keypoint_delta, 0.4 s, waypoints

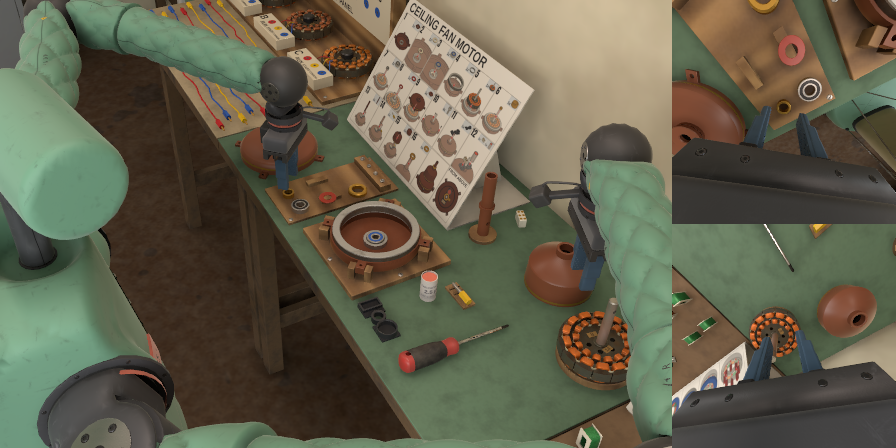R 360 801 831, 0 100 0, -4 0 100, 33. L -98 908 1212, 0 100 0, -32 0 -95, 37. Camera 963, 0 65 76, 100 1 0

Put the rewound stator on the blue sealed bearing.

R543500470497500498508500498 L500500500
